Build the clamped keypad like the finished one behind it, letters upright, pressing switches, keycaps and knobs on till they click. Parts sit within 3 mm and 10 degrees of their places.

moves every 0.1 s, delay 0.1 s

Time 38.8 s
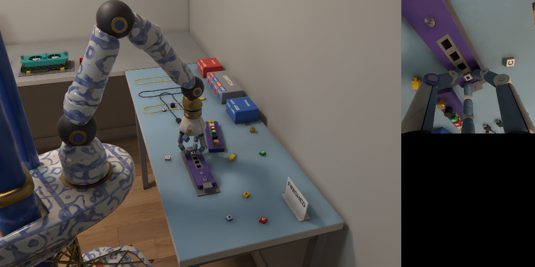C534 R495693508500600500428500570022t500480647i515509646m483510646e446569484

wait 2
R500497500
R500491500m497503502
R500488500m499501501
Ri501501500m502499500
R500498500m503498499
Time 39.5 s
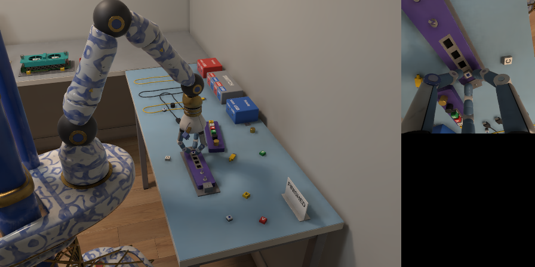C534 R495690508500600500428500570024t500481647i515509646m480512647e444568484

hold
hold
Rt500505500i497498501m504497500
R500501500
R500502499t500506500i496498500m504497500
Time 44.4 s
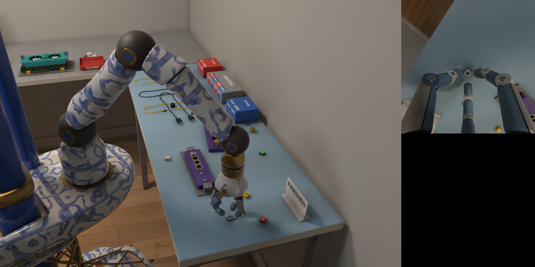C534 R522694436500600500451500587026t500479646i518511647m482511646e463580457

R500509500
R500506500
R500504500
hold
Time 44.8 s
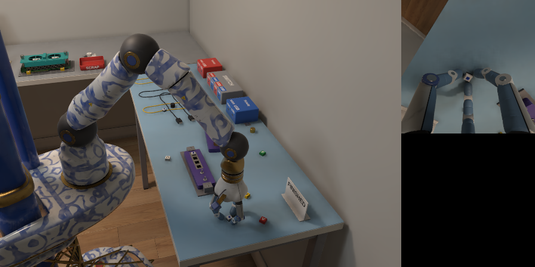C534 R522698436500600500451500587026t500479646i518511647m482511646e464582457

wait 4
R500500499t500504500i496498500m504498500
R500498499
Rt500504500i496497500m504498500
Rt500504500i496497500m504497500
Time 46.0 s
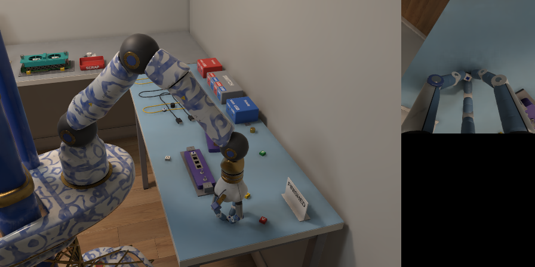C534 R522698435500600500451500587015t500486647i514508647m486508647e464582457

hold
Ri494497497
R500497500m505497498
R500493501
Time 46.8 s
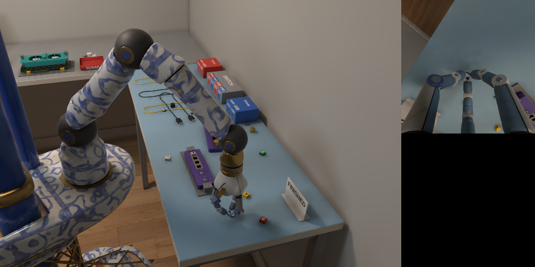C534 R521689437505600499452503588013t500486646i513507646m487507646e455574461

R483479548498504479500
R480488553501504479500
R479494555504505483500
R479497556506505489500
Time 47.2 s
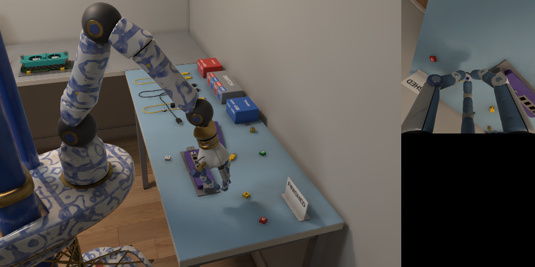C534 R516682455530595495460518590013t500486646i513507646m487507646e439566469

R479499555508504498500
R479500555508504506500
R478502555507504515500
R479504553504504521500
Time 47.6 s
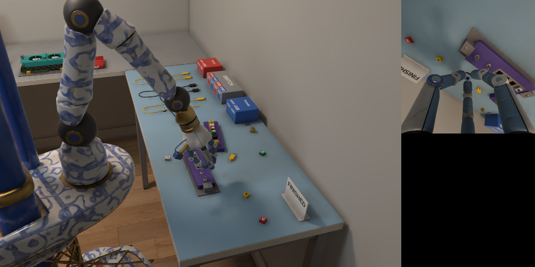C534 R507681478537593501467512594013t500486646i513507646m487507646e429563475

R482508548501504524500
R484513540498504522500i494498498m506498497
R490518526498503516500
R495519513499501509500
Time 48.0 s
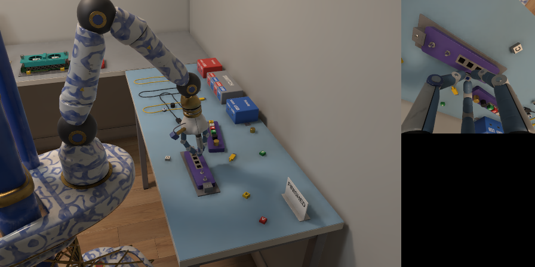C534 R498685498508600501472501596013t500486646i513507646m487507646e437566481

R498514505
R499507501
R500503500
hold
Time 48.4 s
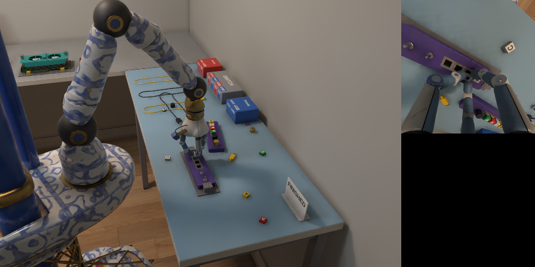C534 R497690502500600500473500596013t500486646i513507647m487507646e444568483

hold
hold
hold
R500500501500505500500
R500501502500510500500
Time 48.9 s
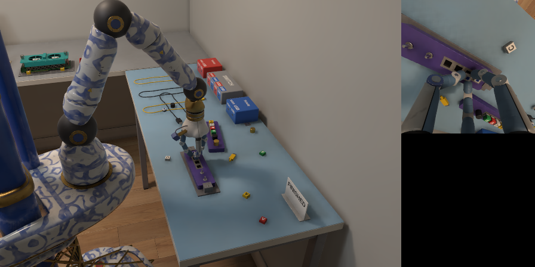C534 R497691502500600500473500596013t500486646i513507647m487507646e444569483

R500502501
R500503500500503500500
R500504500
R500503500
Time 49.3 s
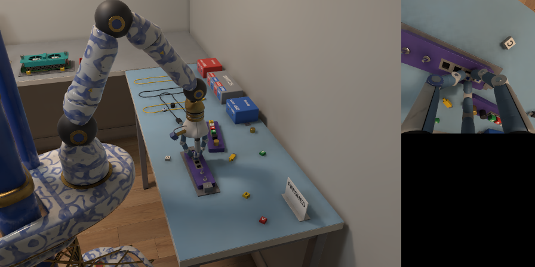C534 R497692502500600500482500598013t500486646i513507647m487507646e445569484

R500502500t500504498m506499498
hold
hold
hold
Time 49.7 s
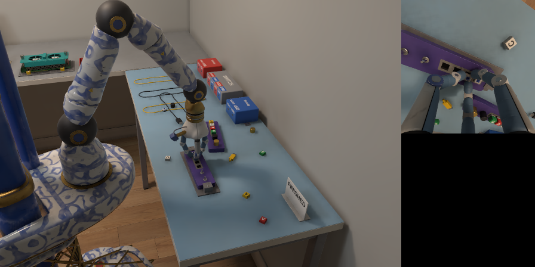C534 R497692502500600500482500598013t500486646i513507647m487508646e446569484

hold
Rt500501499i497499498m503499499
Rt500499500i499500500m500499500
Ri501500500m499500500
Rt500499500i501501500m498501500
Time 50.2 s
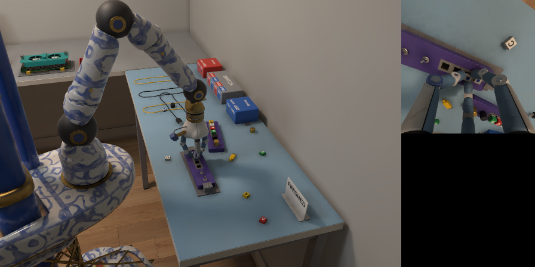C534 R497693502500600500482500598015t500485646i514507647m487507647e446569484

Rt500498500i502501500m498502500
Rt500498500i502502500m498502500
Rt500498500i503502500
Rt500499500
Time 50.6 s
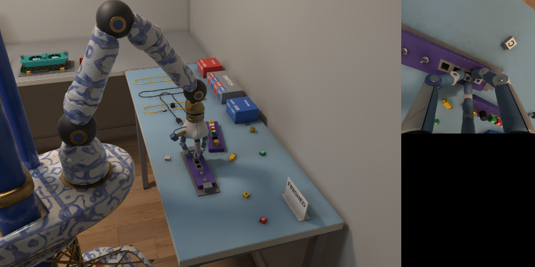C534 R497693502500600500482500598019t500483646i515508646m484509646e446569484

hold
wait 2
Ri501501501
R499496500
R499490500
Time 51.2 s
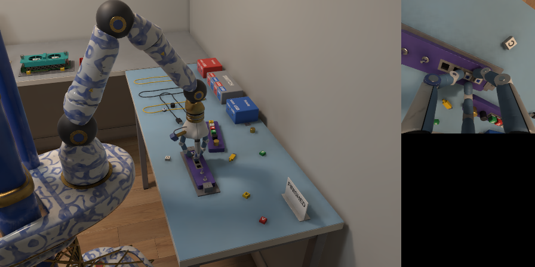C534 R497692502500600500482500598021t500482646i517509647m484510646e446569484

R500489500
Rt500499500i499500499
R500498500m499500500
Rt500499501
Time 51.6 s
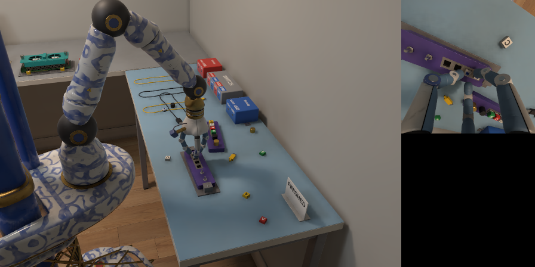C534 R497689502500600500482500598022t500482646i517510647m484510647e443568484

Rt500499501
R500501499t500504500i496498500m504498500
R500501498t500505500
R499501498t500505500i496498500m504498500
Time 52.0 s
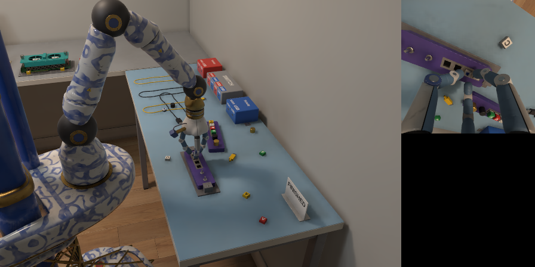C534 R497689502500600500482500598019t500483646i515509646m485509647e443568484

R499501499t500505500i496498500m504497500
R500501500t500505500i496498500m504497500
Rt500505500i496497500m505497500
R500502500t500505500i496497500m505498500
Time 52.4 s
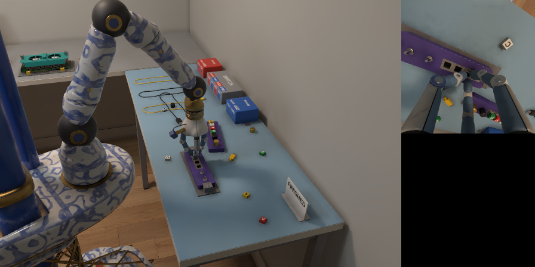C534 R496690502500600500482500598007t500490647i511507647m489506647e443568484

R500503500t500505500i496497500m505498500
R500505500t500504500i496498500m505497500
R500505500i495497500
R499507500t500506496i492495495m508495495
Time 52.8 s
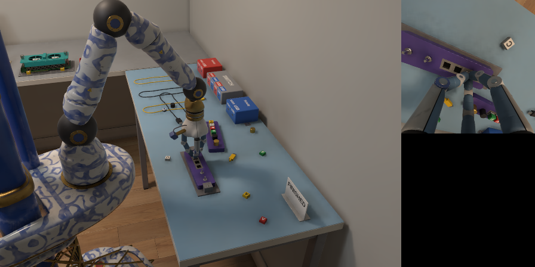C534 R497691502500600500482500598000t500494647i508505648m494504648e444568484

R499508499
R500509499
hold
hold
R500503500m506496497
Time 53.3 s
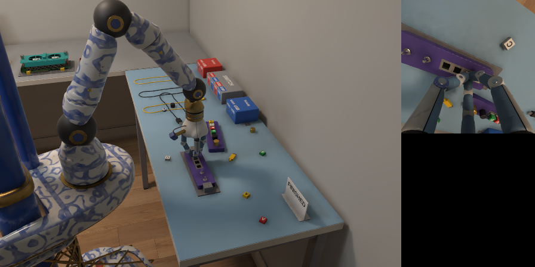C534 R496691502500600500482500598000t500494646i508505646m495503646e445569484

R500497502500502499500t500501499i496498497m501499498
R498488514503509494500t500492500i504502499m493504500
R496481529506516489500t500486500i510506500m488507500
R495484542511523487500t500487501i510506501m488507501
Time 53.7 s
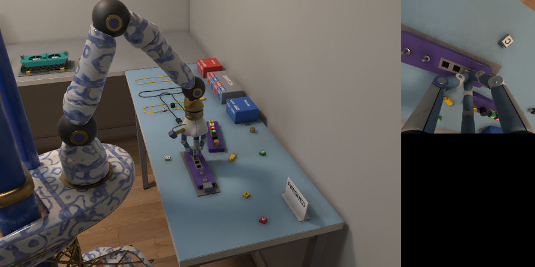C534 R497689504503600502487499599001t500492646i508505646m493504645e442568484

R496490549515528487500
R496495551518529490500
R495497553519529494500
R496498554519529499500
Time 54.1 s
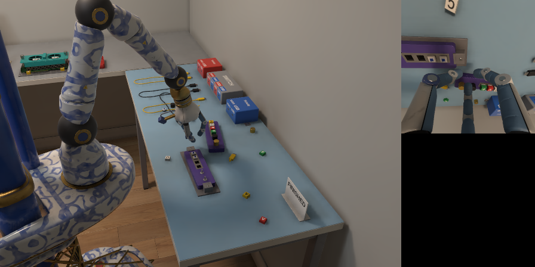C534 R495684527526595517528476593026t500479647i518510647m482510646e432565488

R496498555519529504500
R496499555516529508500
R497500556512528512500
R497500557507529515500
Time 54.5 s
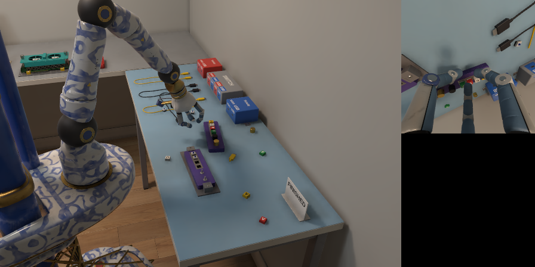C534 R494683550529592526565461565026t500479647i518510647m482511646e433568499

R498501556503529517500
R498501556498529518500e503526550
R498502553495529518500e505533552
R498503550492527516500
